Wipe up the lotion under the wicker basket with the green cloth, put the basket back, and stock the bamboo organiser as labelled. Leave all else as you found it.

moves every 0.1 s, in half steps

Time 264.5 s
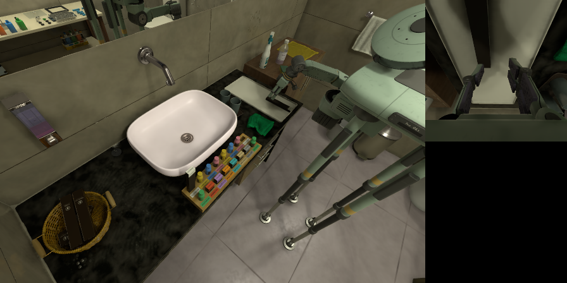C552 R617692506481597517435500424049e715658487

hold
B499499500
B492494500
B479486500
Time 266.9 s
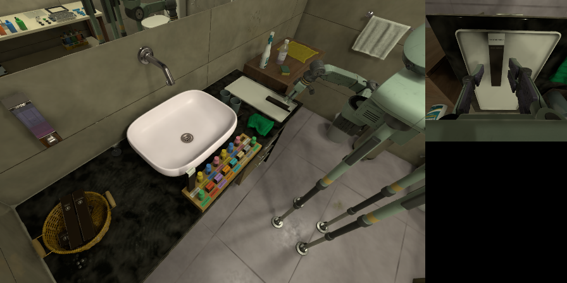C552 R640692497481597517434500424049e739657478

hold
R498516499
R496534500
R497552501
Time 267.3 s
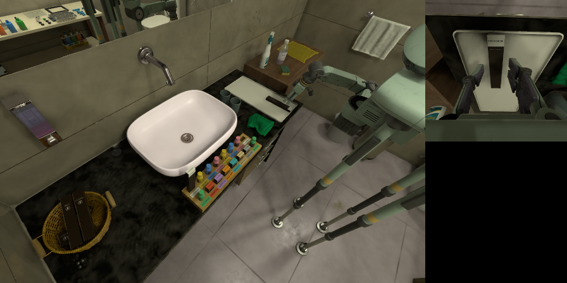C552 R640696497481597517434500424049e739659478

R498560499
R500556500
R500540500
R501522498
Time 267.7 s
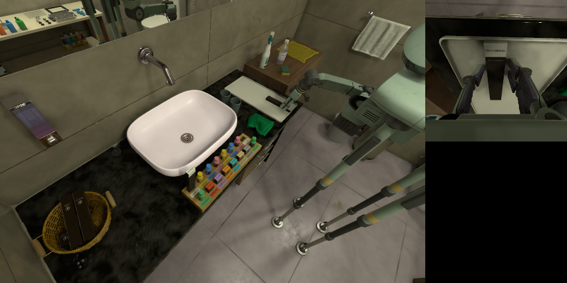C552 R639707497481597517434500424049e740665477

hold
hold
hold
R499498502500500500483
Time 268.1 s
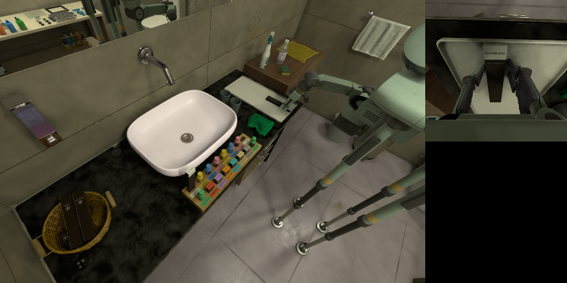C552 R640708497481597517434500424049e740665477

hold
R500500500
hold
hold
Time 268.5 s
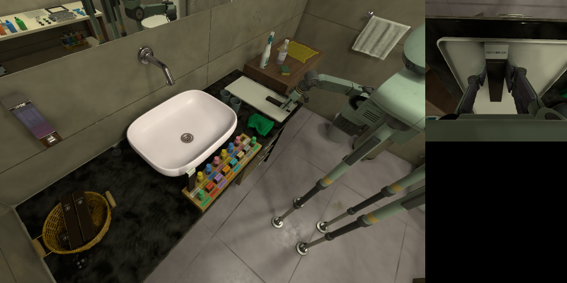C552 R639708497481597517434500424037e740665477

hold
hold
hold
R498484499
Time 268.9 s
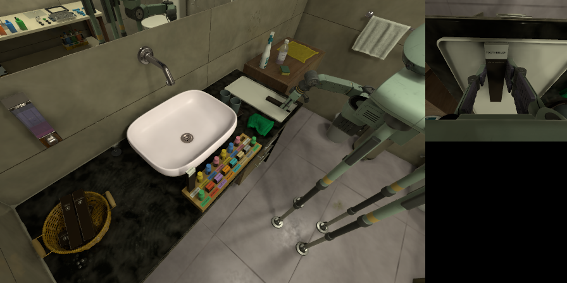C552 R639708497481597517434500425036e740665477

R493466497
R472446494499502502500
R452438489499506502500
R450450490497518507500
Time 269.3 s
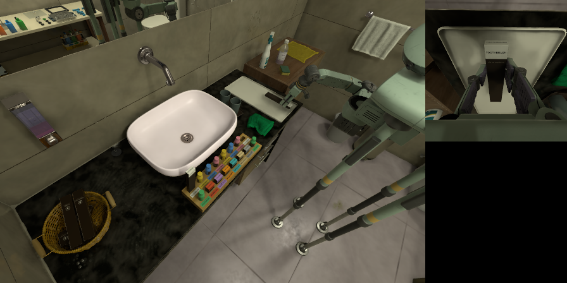C552 R634698495480597517433499426036e734659482

R460470490497528512500e469494523
R464480492495534515500
R460482490495536515500
R458482491495534515500
